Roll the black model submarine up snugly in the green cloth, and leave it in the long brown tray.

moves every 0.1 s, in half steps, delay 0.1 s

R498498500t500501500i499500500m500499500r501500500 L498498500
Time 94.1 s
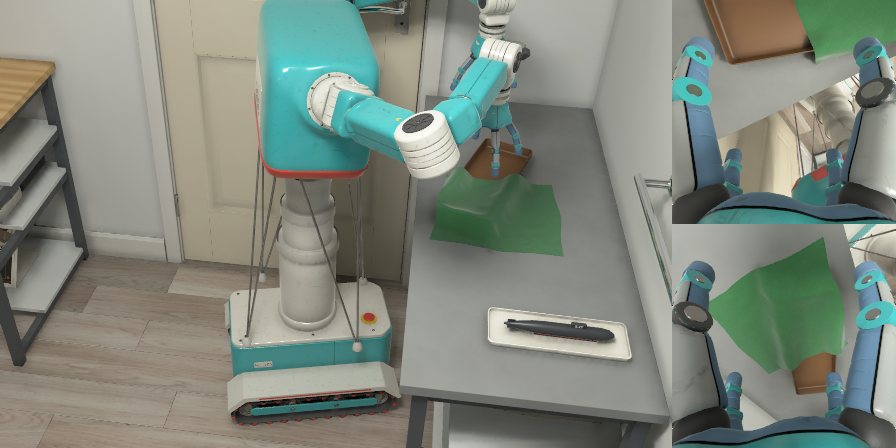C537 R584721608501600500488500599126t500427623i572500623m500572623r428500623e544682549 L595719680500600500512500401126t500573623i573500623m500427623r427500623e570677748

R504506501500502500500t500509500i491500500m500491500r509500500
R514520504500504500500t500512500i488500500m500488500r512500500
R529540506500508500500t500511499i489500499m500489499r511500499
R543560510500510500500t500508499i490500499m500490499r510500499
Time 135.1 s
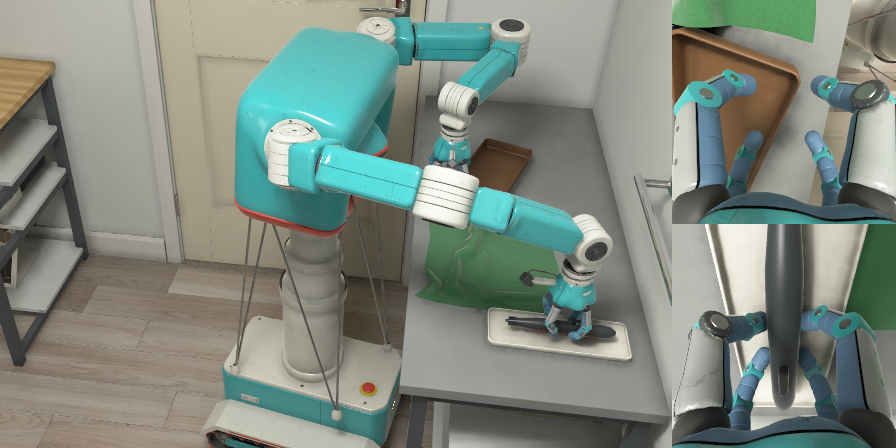C537 R617767531500600500580500559034t500476622i524500622m500524622r476500623e549688523 L572758632500600500420500440062t500537623i538500623m500462623r462500623e609699694

R489448523500484500500
R488468527500474500500
R486484526500468500500e496480501
R483490532502464500500
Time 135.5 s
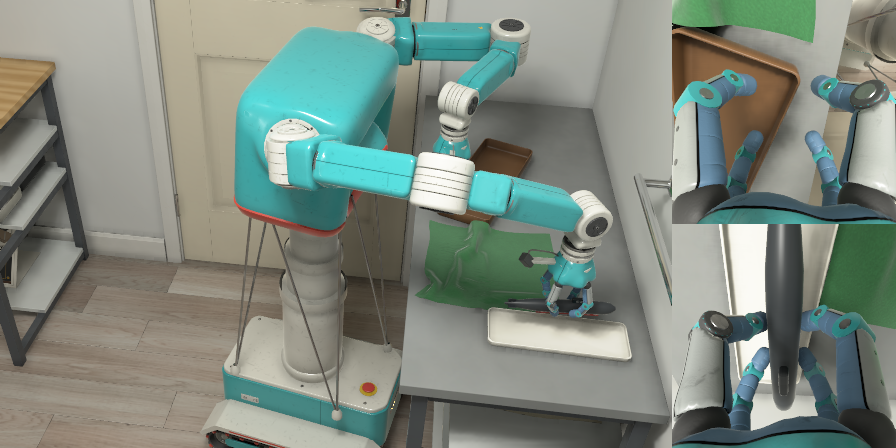C537 R615759536500600500571500571034t500476622i524500622m500524622r476500623e547682522 L572758632500600500420500439062t500537623i538500623m500462623r462500623e609699695

R481494538502464500500
R480496540500464500500
R482498542500464500500
R480498544500464500500
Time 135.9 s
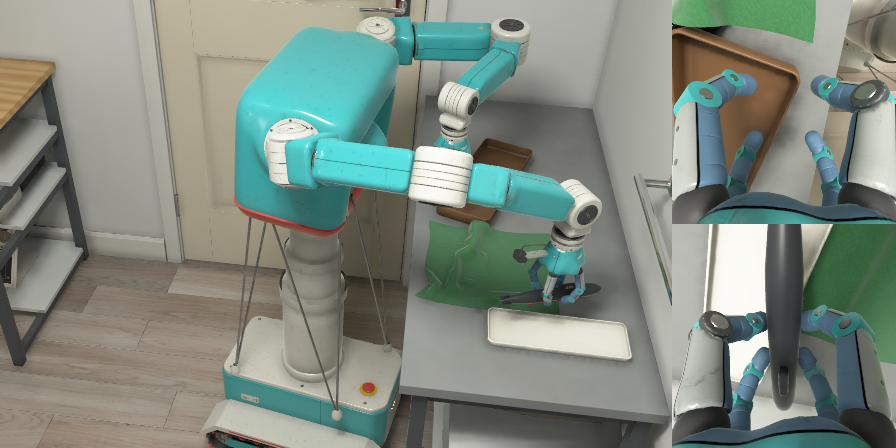C537 R611758544500600500549500587034t500476622i524500622m500524622r476500623e547680522 L572758632500600500420500439062t500537623i538500623m500462623r462500623e608699695

R480498544500464500500
R480498544500464500500
R480498544502462500500
R480498544502462500500i486499494r514499494
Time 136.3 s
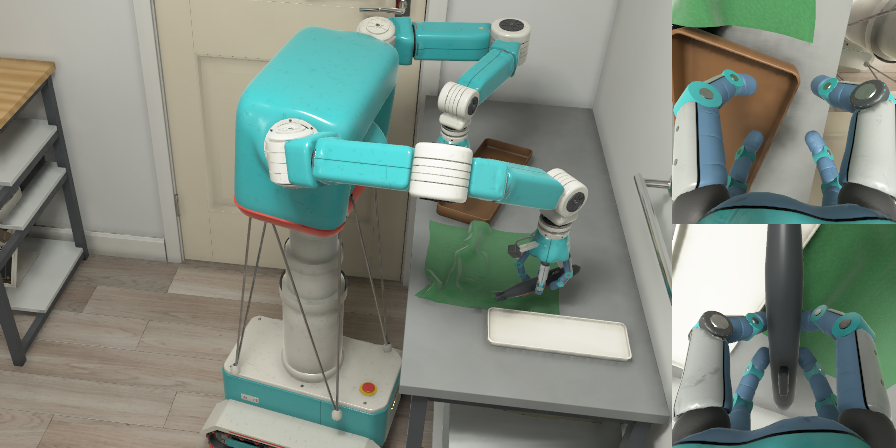C537 R607759553500600500524500597034t500476622i524500622m500524622r476500623e547678523 L572758632500600500420500439062t500537623i538500623m500462623r462500623e608699694

R480498544500464500500i486499494r514499494
R480498544500464500500i486499494r514499494
R478498543500464500500i486499494r514499494
R478498543500464500500i486499494r514499494
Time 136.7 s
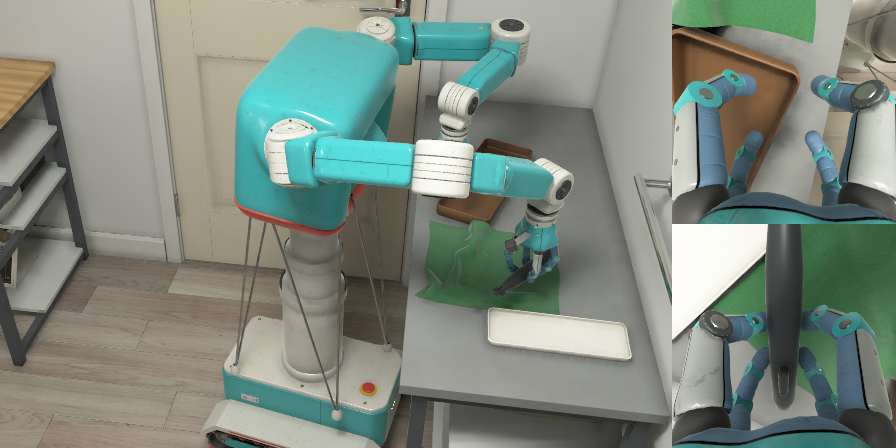C537 R604759561500600500500500600034t500476622i524500622m500524622r476500623e547678524 L572758633500600500420500440062t500537623i538500623m500462623r462500623e608699694

R480498544502464500500i486499495r514499494
R480498542502464500500i486498495r514498494
R480502540500464500500i486498494m501487495r514498494
R481502538500464498500i485498494m501487495r514498494
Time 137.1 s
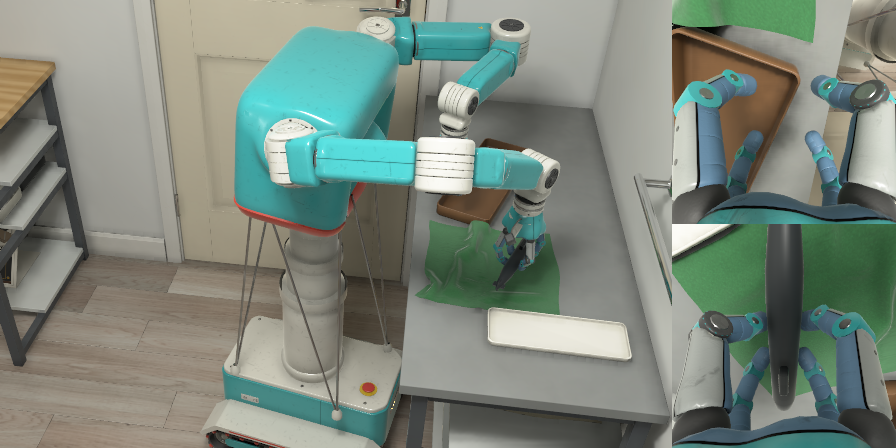C537 R599759571500600500469500595034t500476622i524500623m500524622r476500623e549677527 L572758632500600500420500440062t500537623i538500623m500462623r462500623e608699694

R479506535500466500500i485498494m501487495r514498494
R477514533500470500500i486498494m501487495r514498494
R474530531500476500500i486498494m501487495r514498494
R470544526502480500500i486498494m501487495r514498494
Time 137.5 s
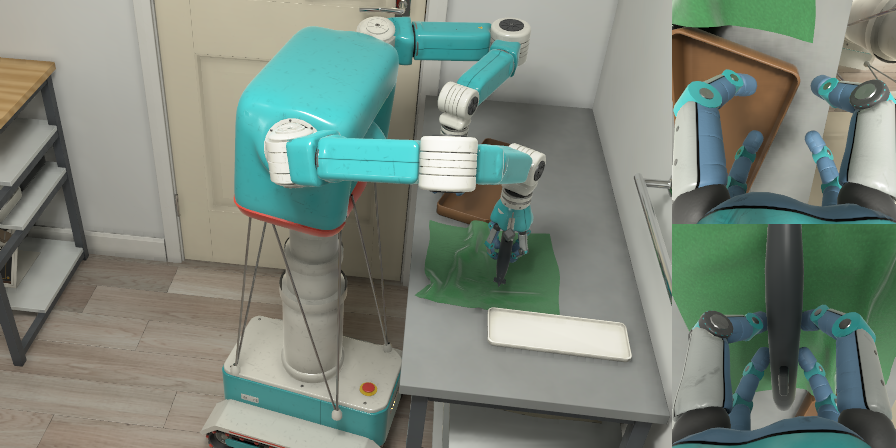C537 R595762578500600500449500586034t500476622i524500623m500524622r476500623e550678529 L572758632500600500420500440062t500537623i538500623m500462623r462500623e608699694

R467544518502484500500i486498494m501487495r514498494
R468530512500490500500i486498494m501487495r514498494
R466514509i486498494m501487495r514498494e500496502
R465504507i486498494m501487495r514498494e496488499
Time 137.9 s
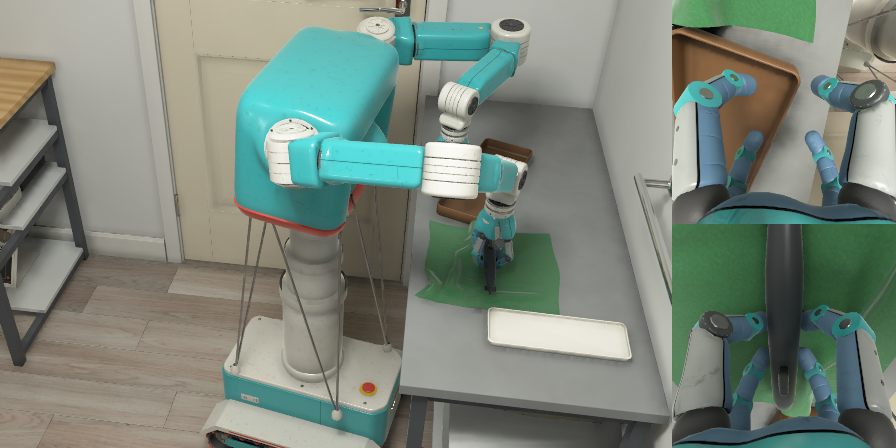C537 R588771582500600500439500579034t500476622i524500623m500524622r476500623e552682530 L572758632500600500420500439062t500537623i538500623m500462623r462500623e609699694

R465500505i486498494m501487495r514498494
R467500504i486498495m501487495r514498494
R475498503i486498495m501487495r514498494
R488498502i486498494m501487495r514498494
